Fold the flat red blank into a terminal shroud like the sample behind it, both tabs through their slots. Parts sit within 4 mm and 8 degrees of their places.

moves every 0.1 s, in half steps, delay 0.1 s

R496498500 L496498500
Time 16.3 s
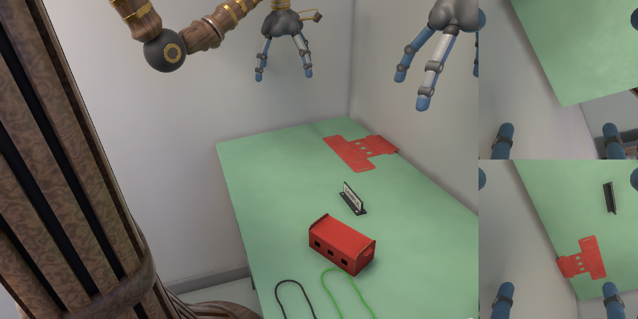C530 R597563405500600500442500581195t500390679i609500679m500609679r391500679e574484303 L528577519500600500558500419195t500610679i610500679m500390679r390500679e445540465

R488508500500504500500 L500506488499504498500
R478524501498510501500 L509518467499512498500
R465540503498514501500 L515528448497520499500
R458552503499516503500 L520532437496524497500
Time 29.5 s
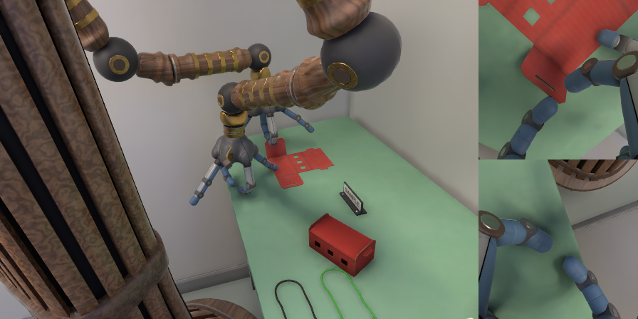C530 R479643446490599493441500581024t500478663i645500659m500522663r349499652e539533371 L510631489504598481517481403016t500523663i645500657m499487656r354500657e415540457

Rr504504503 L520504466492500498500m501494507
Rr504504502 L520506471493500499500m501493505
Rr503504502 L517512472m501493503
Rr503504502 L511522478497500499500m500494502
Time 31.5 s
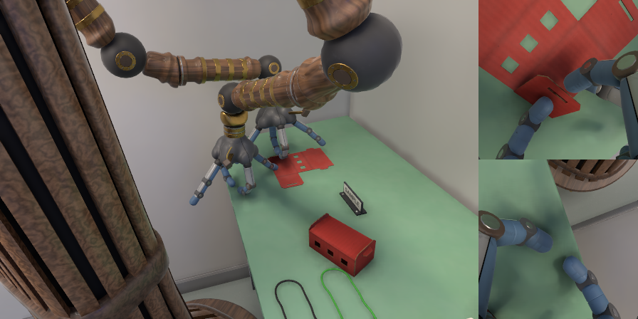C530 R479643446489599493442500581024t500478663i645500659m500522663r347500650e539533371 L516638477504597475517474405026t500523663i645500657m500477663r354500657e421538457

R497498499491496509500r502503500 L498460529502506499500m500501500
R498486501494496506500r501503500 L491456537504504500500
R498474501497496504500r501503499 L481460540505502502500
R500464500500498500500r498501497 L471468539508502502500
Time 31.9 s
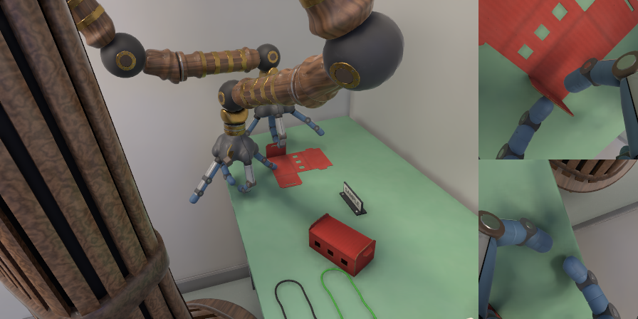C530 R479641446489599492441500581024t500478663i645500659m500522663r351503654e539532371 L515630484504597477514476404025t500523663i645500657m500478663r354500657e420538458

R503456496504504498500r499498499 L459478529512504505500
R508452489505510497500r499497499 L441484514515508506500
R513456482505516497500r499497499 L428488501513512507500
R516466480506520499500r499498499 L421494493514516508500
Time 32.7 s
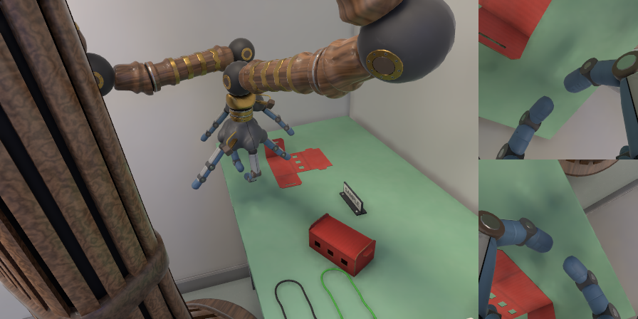C530 R488628441491600502459495591024t500478663i645500659m500522663r355500658e548526358 L488625488494600494497494400025t500523663i645500657m500478663r354500657e401546447

R575518495508518498500e515482460 L428518478509518509500
R568520499508518498500 L442522482507516508500
R557518500507516496500 L460524485505512504500
R543518504505514497500 L479526491502508504500
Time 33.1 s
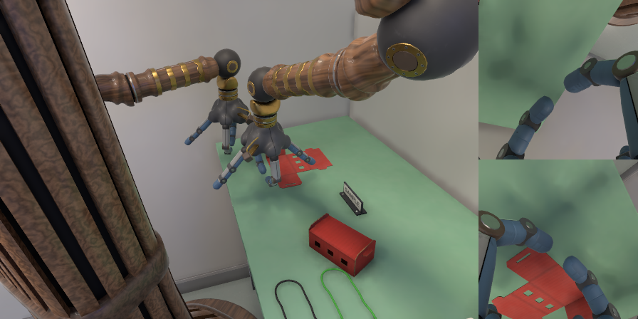C530 R503632441493599508472490595024t500478663i645500659m500522663r355500659e551523349 L474629484489599501484500401025t500523663i645500657m500478663r354500657e390547438

R532518505505512497500 L490530494500506504500
R526520506505510497500 L495534496502504504500
R523522505504508498500 L495534496501502502500
R521520505504508498500 L496530497500502500500
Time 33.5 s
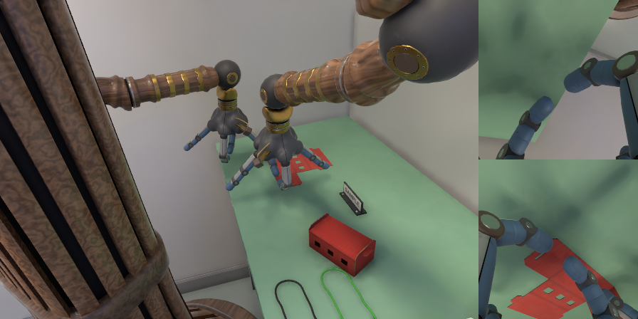C530 R511637442496599512480487597024t500478663i645500659m500522663r355500659e550523346 L473636483486599503480500402025t500523663i645500657m500478663r354500657e389548437

R518516504504508498500 L497524499501502502500
R514512504504506498500 L495518498501500506500
R510508501501504497500 L495512498501500506500i498500502
R503504501 L495518498501500506500i498500502
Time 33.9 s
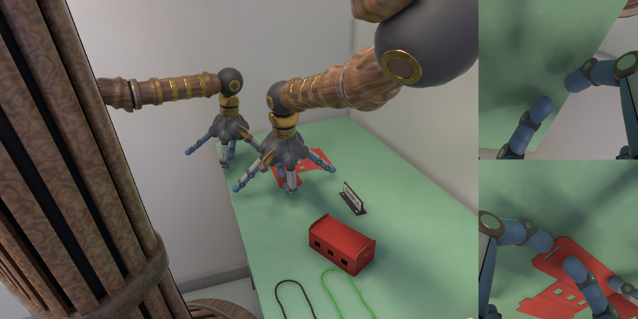C530 R515640443497599514484485598024t500478663i645500659m500522663r355500659e548524345 L472641483484599503480500402025t500523663i647500656m500478663r354500657e391547438

L495520498i498500502
L495516498i495500505
Li494499507
Li492499508
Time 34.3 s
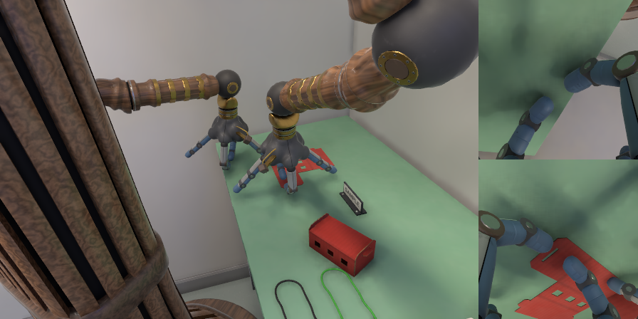C530 R516641443498599514485486598024t500478663i645500659m500522663r355500659e548524346 L472642483487599503480500402025t500523663i652500652m500478663r354500657e390547438

Li492499508
Li490499509
Li490499509
R498500501
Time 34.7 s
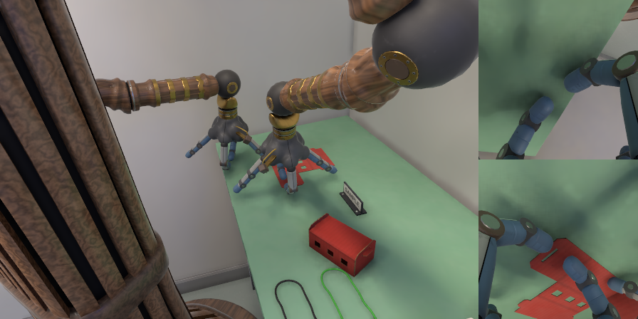C530 R516641443498599514485486598024t500478663i645500659m500522663r355500659e548524346 L473642483488599503479500402025t500523663i650500654m500478663r354500657e390547437

Li490499509
Li490499509
R498498501 Li489499509
hold
Li489499509
R502506504502500499500 Li488499510
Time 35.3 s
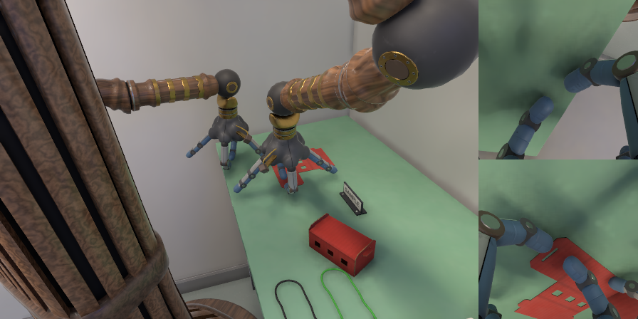C530 R516641443498599514485486598024t500478663i645500659m500522663r355500659e548524346 L473642483489599503479501402025t500523663i647500656m500478663r354500657e390548437

R506516511 L489512497502498517500
R504516511 Li488499509
R499512510 Li488499509
R496506509 Li488499509
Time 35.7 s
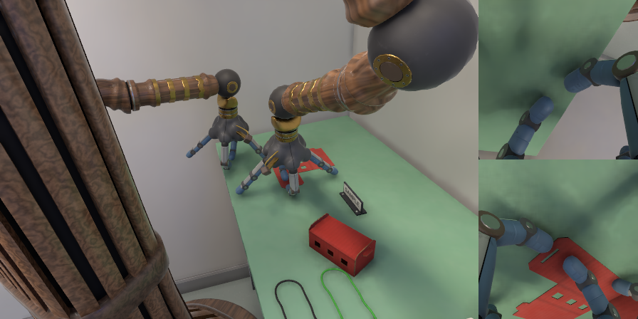C530 R517644445498599515485485598024t500478663i645500659m500522663r355500659e547525347 L473642483489599503479501402025t500523663i647500657m500478663r354500657e390548437

R495502512t500499501 Li488499509
R496500514 Li488499508
R495500516t500499502 Li489499507
R496496514503500501500 Li492500505
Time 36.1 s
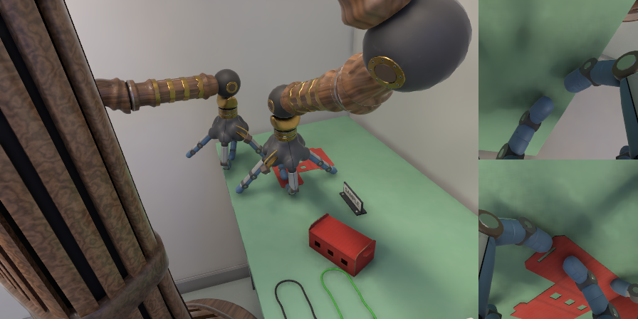C530 R517644447498599514485486598025t500477662i645500659m500522663r355500659e547526349 L473642483489599503480501402025t500523663i647499657m500478663r354500657e390547437

R496490509t500501501 Li493501504
R497482506 Li497502502
R496476509t500504498
R494470515503496501500t500505497
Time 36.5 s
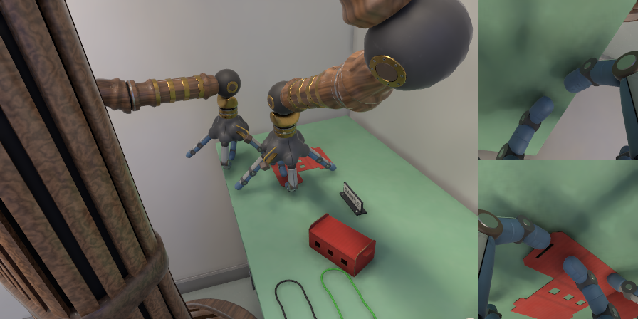C530 R517642448498599515485485598028t500474666i645500659m500522663r355500659e547526350 L473642483488599503480501402025t500523663i646499656m500478663r354500657e390548437

R493466520505494502500t500506496e508494498 Li497502502
R491464525510490501500t500507496e509492495 Li497503503
R489468529513486502500t500507496
R488474536516482505500 Li496504504
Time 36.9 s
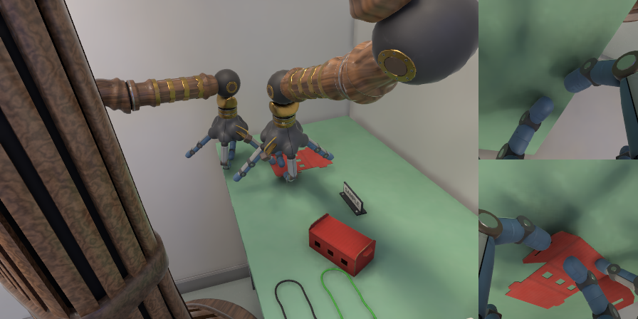C530 R516635451496598518481482596027t500475664i645500659m500522663r355500659e549524349 L473642483488599503481501402025t500523663i647498656m500478663r354500657e390547437

R491482542517480506500t500505498 Li495505505
R494490542517478506500t500501502 Li494505506
R500496541517478506500t500498504 Li492505507
R506502540516482505500t500495506 Li490505508
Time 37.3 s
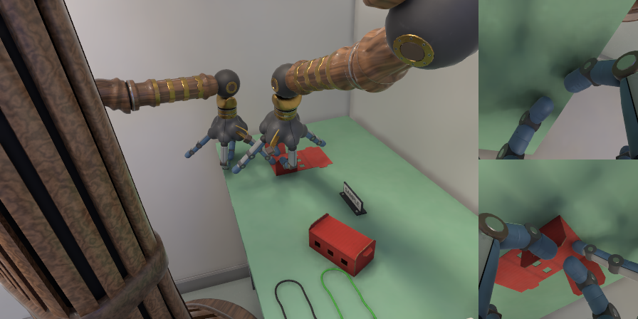C530 R514630461489595529466469589017t500485657i645500659m500522663r355500659e554521351 L472642484488599503482501402025t500523663i649499654m500478663r354500657e390547437

R510506538512486505500t500494506 Li489504509
R507512533509490504500t500496503 Li486503512
R503522526505494502500t500497501 Li485503512
R500524516 Li485503513
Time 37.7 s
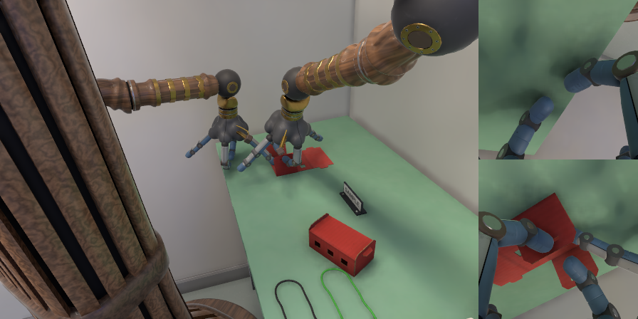C530 R516633469483592535459461583024t500479664i645500659m500522663r355500659e557519357 L473642483488599503481501402025t500523663i649501655m500478663r354500657e390547437

R496522509t500499499 Li488502510
R497514504
Li487502511
Li487502511
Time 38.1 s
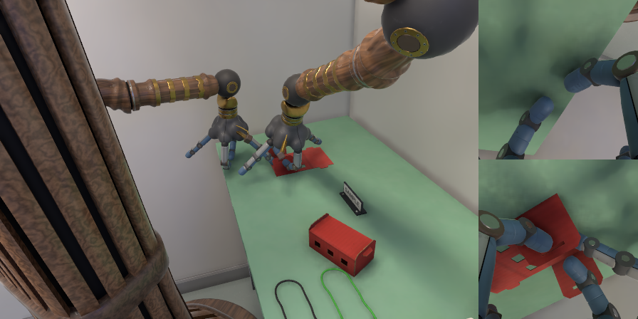C530 R516637471482592535459461582025t500477663i645500659m500522663r355500659e556520360 L473642483488599503481501402025t500523663i648501655m500478663r354500657e390547437

hold
Li486502512
R498492496500496500500
R500476484500490500500 Li485502513
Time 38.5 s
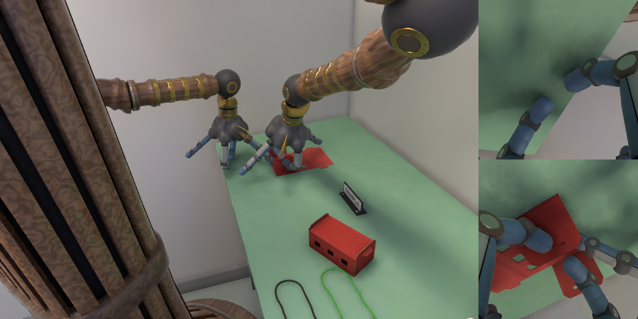C530 R516636471482592535458461582025t500477663i645500659m500522663r355500659e556520360 L473642483488599503481501402025t500523663i648500655m500478663r354500657e390547437

R503464469500484500500 Li484502513
R507460459497480499500 Li485502513
R513462457494476497500 Li487502511
R516468459492470493500t500501500 Li486502511
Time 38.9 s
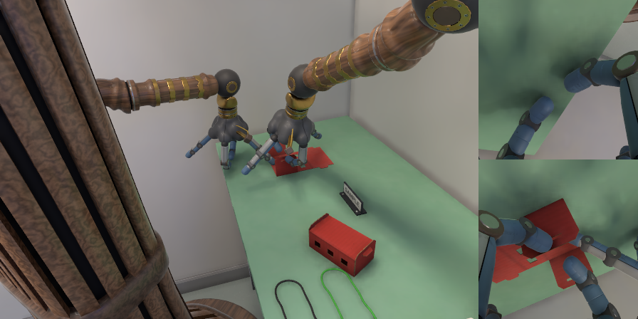C530 R517629464479593531448462577027t500476664i645500659m500522663r355500659e563513358 L473642483488599503481501402025t500523663i648500656m500478663r354500657e390547437

R521474468491468491500 Li487502511
R528482480489466492500 Li485502512
R535488492491464491500 Li483502514
R543490504493466492500 Li482502514
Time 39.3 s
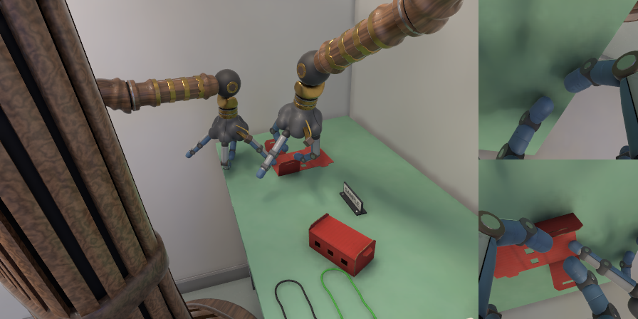C530 R523625457479596520428471564024t500478663i645500659m500522663r355500659e574500364 L473642483488599503481501402025t500523663i649500655m500478663r354500657e390547437

R543492511493466492500 Li481502515
R541496521493466492500e516466566 Li481501515
R537500530496466493500e500490550 Li481501515
R537506539496466493500e492502548 Li480501515
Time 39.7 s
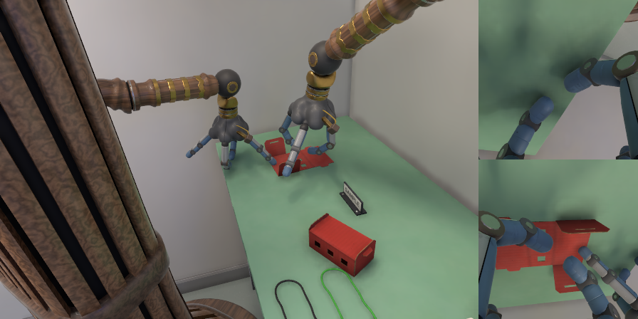C530 R533624460480598510413478544024t500478663i645500659m500522663r355500659e580490378 L473642483488599503481501402025t500523663i648500656m500478663r354500657e390548437

R539510542496466493500
R540516548498466492500 Li480501516
R540520548500466491500 Li480501516
R536522544501468493500 Li479502516
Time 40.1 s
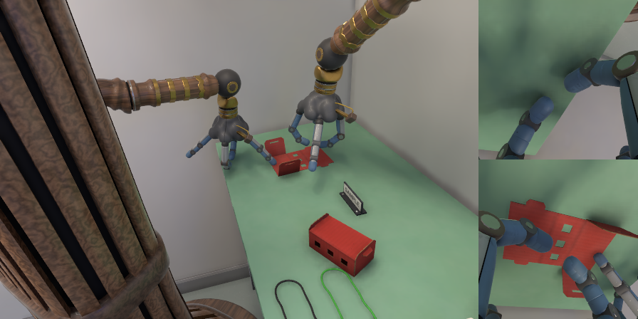C530 R542627470483599504403483520024t500478663i645500659m500522663r355500659e579489390 L473642483488599503481501402025t500523663i648500656m500478663r354500657e390548437

R532522537500472496500
R525524529501474497500
R520526523501476497500 Li480501515
R517532518501478497500 Li479501515
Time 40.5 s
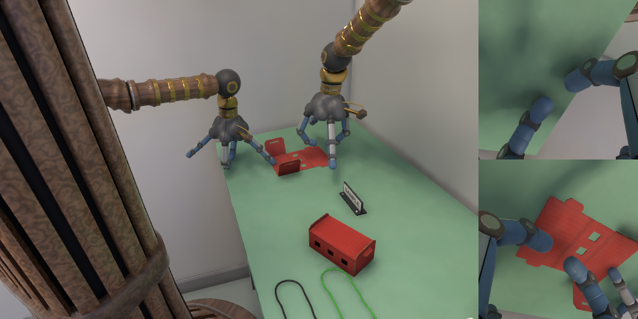C530 R550632477485599500401485498024t500478663i645500659m500522663r355500659e574491401 L473642483488599503481501402025t500523663i647500657m500478663r354500657e389548437

R513534516502480499500
R511528512502484499500e475520525
R507520508500490500500e480514522 Li479501516
Li478501516
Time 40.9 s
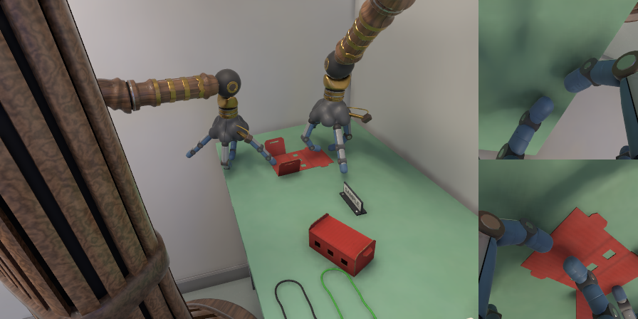C530 R553639480485599498402485484024t500478663i645500659m500522663r355500659e569496407 L473642483488599503481501402025t500523663i647500656m500478663r354500657e390548437

hold
R499498498
Li478502517
R496502502500498500500 Li478502517
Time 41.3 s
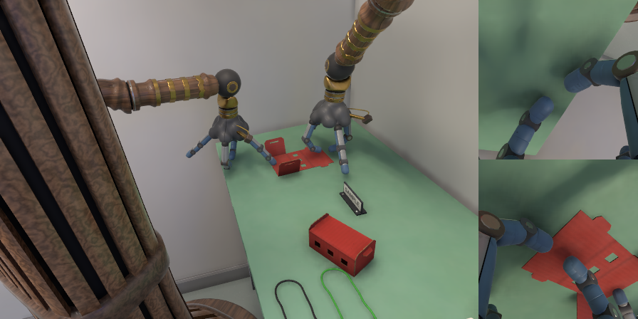C530 R553640481485599498403485484024t500478663i645500659m500522663r355500659e568497408 L473642483488599503481501402025t500523663i647500657m500478663r354500657e390548437

R492512511499490498500 Li477502517
R490520515499488498500 Li478502516
R488518507 Li479502516
R488510500502498499500 Li478502516
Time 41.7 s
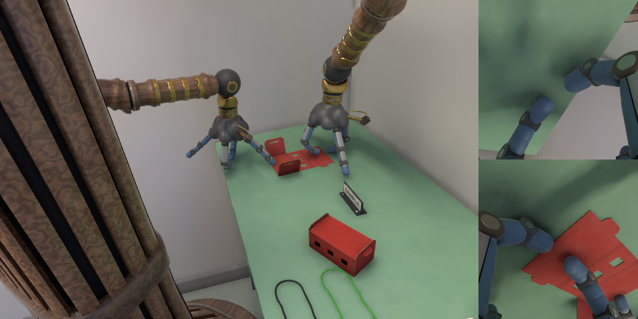C530 R552643482485599496404485478024t500478663i645500659m500522663r355500659e564499411 L473642483489599503481501402025t500523663i646500657m500478663r354500657e389548437

R486504496
R484502495t500498501 Li478501516
R484500495t500498502 Li477501516
R484496495t500498502
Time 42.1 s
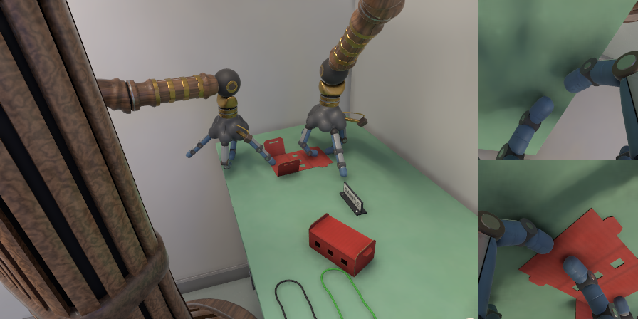C530 R550644482486599497404486477024t500478662i645500659m500522663r355500659e564500411 L473642483489599503480501402025t500523663i645501659m500478663r354500657e389548437

R486490496 Li480500514
R489482497
R492474498
R487470498t500502499e514478501
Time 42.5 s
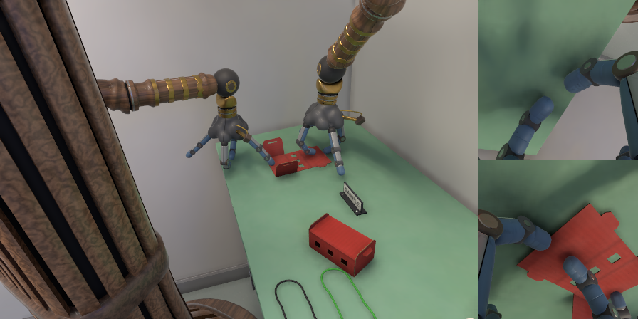C530 R548641482486599497404486477027t500475665i645500659m500522663r355500659e565499410 L473642483490599503480501402025t500523663i642501660m500478663r354500657e389548437

R481466495t500503499 Li482499512
R474464494t500504498 Li483498512
R466466492t500505497
R458470491t500506496
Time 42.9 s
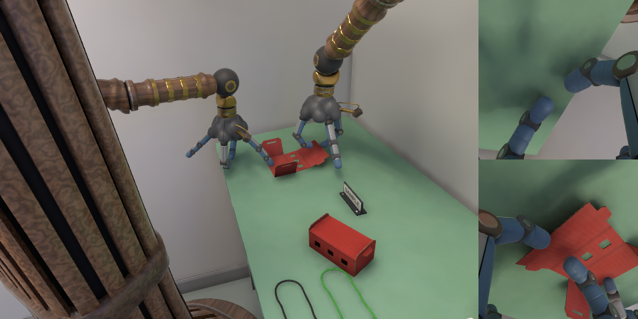C530 R545634481486599498404486478028t500474665i645500659m500522663r355500659e570493409 L473641483490599503480501402025t500523663i640501662m500478663r354500657e389548436

R454478491t500506497r498500498 Li486497510
R450488489t500505498 Li488497509
R447498486t500502501 Li489497508
R448508488t500499503e488524495 Li490497507
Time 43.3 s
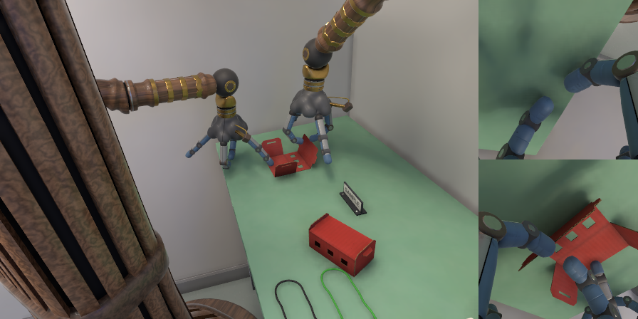C530 R538629479487599498404487477021t500482659i645500659m500522663r355500659e573489408 L473641483490599503479501402025t500523663i641501662m500478663r354500657e389548436

R452518488t500495506e482538487 Li492497506
R465522490t500492509e482534492
R483518494t500489511
Rt500494505 Li492498507
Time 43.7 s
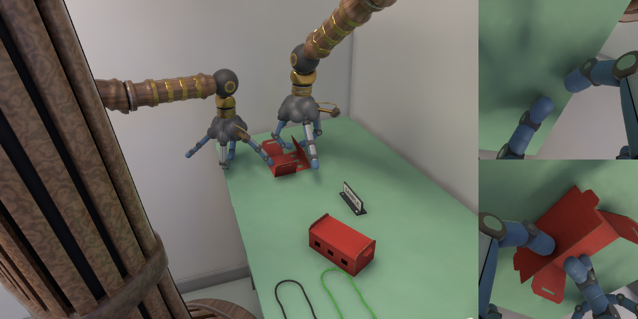C530 R528632477486599497404486477023t500479663i645500659m500522663r356500659e570494406 L472642483490599503479501402025t500523663i643500660m500478663r354500657e389548436

R497500499t500496503 Li492498506
Li493498506
Li494499505
Rt500501499 L491514496i493499506
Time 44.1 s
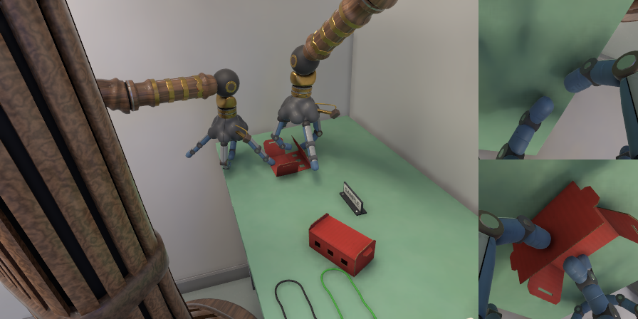C530 R528632477486599497404486477028t500474666i645500659m500522663r356500659e570495406 L473642483489599503479501402025t500523663i644499659m500478663r354500657e389548437

R502506499500502500500t500502498 Li494499505
R511526499500504500500t500502497
R518542499500506500500t500502498
R523544501t500502498 Li494500505
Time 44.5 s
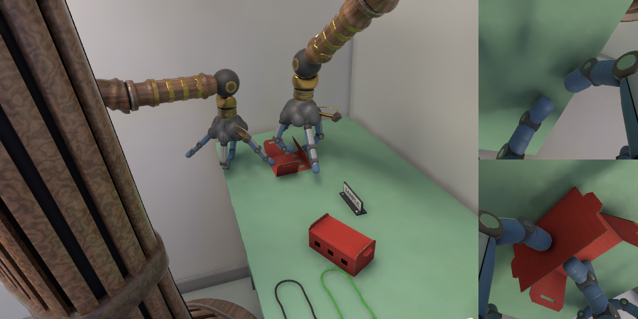C530 R530636477486599497403485479026t500476664i645500659m500522663r356500659e569496406 L473642483489599503480501402025t500523663i645499658m500478663r354500657e389547437

R520536503
R511522503
R503506501t500501499
R496490497 Li494500504
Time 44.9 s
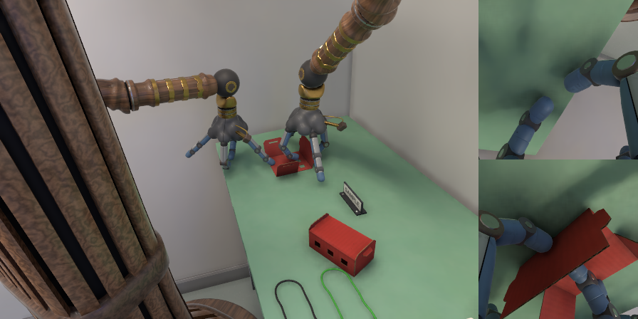C530 R534643478485599497403485480025t500477663i645500659m500522663r356500659e565501406 L473642483489599503480501402025t500523663i645500658m500478663r354500657e389547437

R492480498 Li494500504
R485470497t500501500 Li494500504
R477466496e515478503 Li496500503
R472464495 Li497500502
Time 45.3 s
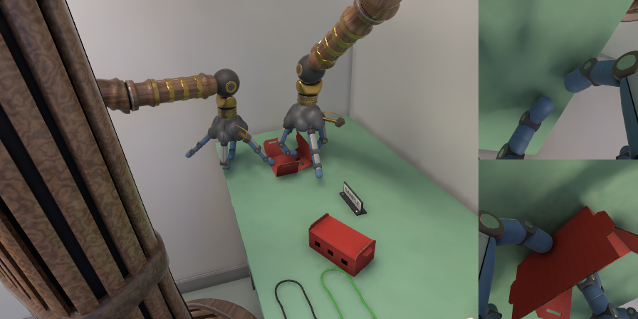C530 R532638477486599498403486481025t500477663i645500659m500522663r356500659e567499405 L473642483489599503480501402025t500523663i645500658m500478663r354500657e389547437

R467468493t500502499 Li498500501
R461474492 Li499500500
R461480492 Li500499499
R466488492 Li501499498
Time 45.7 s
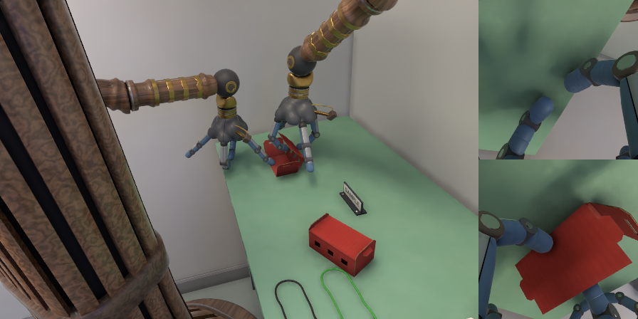C530 R526632476486599498403486480025t500478663i645500659m500522663r356500659e570495405 L473642483489599503480501402025t500523663i646500658m500478663r354500657e389548437

R479490495 Li502500497
R503488501 Li502500496
R526486506 Li502500497
R541482507 Li502500496
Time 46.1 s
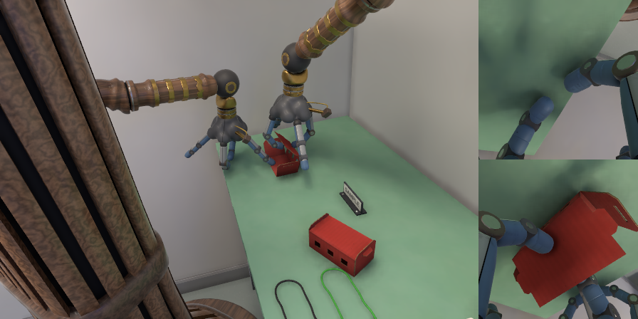C530 R522629475486599498403486480024t500479662i645500659m500522663r356500659e571495405 L472642483488599503480501402025t500523663i648500655m500478663r354500657e389548437

R543474508497500504500 Li503500496
R538464507498500508500t500499501 Li503500495
R528460505499500514500 Li503500495
R528464505496500518500 Li502500496
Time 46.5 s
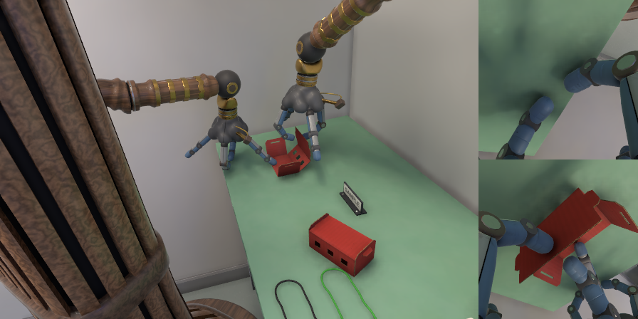C530 R531624477483598497403483481024t500479662i645500659m500522663r356500659e574491403 L472643483487599503480500402025t500523663i652500651m500478663r354500657e390548437

R533474507494500522500e503498494 Li501500497
R544488510495500523500e494512497
R552500512495500523500e485524502
R553506509496500523500e477530513 Li500501498
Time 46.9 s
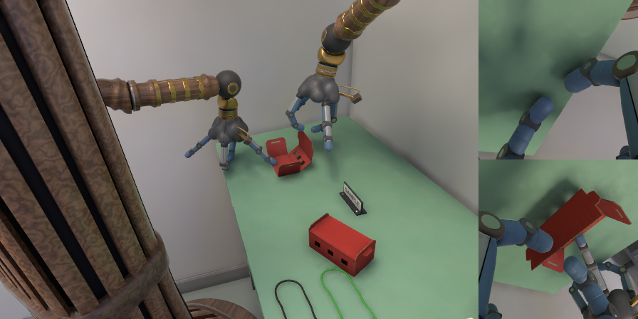C530 R540618479466594493408465481025t500478663i645500659m500522663r356500659e575490400 L472643483486599503480500402025t500523663i654499649m500478663r354500657e390548437

R544514510495500521500 Li500501499
R533526507496500518500
R518538504497500515500 Li499501499
R513542502497500511500 Li499501500
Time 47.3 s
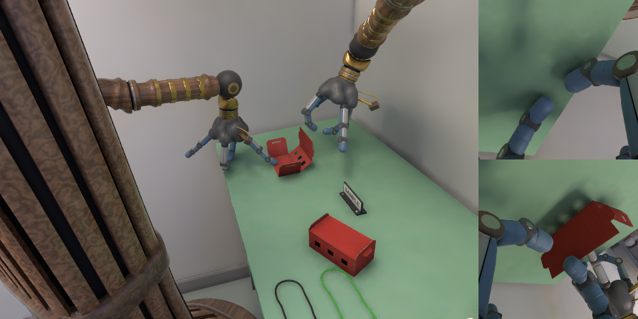C530 R549622481451587490415450483025t500478663i645500659m500522663r356500659e569497404 L472643483486599503480500402025t500523663i654500649m500478663r354500657e390547437

R505536502499500507500 Li499501500
R500518500 Li498501500
R499504498 Li498500501
R499498498499500498500 Li498500501
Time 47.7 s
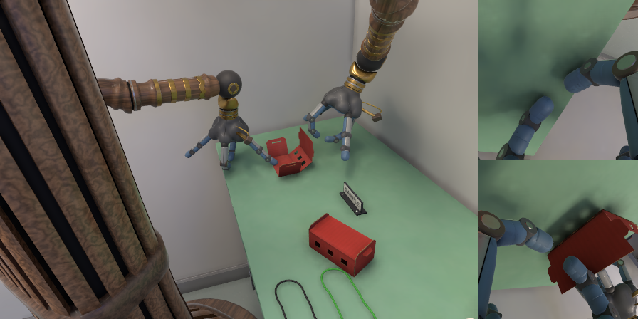C530 R550628481446584490418445483025t500478663i645500659m500522663r356500659e561504411 L472643483486599503480500402025t500523663i654500649m500478663r354500657e390547438

Li497500501
Li497500502
hold
Li497501502
Li497501502
Li497501502
Li496500502
Li496500503
R496498500 Li496500503
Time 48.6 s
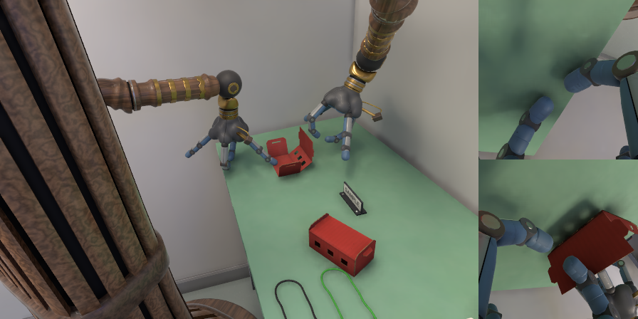C530 R550628481447584489418446483025t500478663i645500659m500522663r356500659e560504411 L472643483486599503480500402025t500523663i654500649m500478663r354500657e390547438

R495498498
R491504496499500503500
R484512491499502507500 Li496501503
R468512488 Li496501503
R457504487e507506484 Li496501503
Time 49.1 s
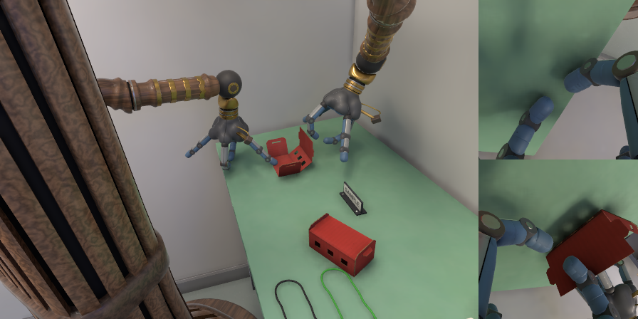C530 R549629480445583489419444484025t500478663i645500659m500522663r356500659e559505412 L472643483486599503480501402025t500523663i654500650m500478663r354500657e390547437

R450500489e511500483 Li496500503
R446500489e507504484 Li496500503
R448504488 Li496500503
R450508489 Li496500503
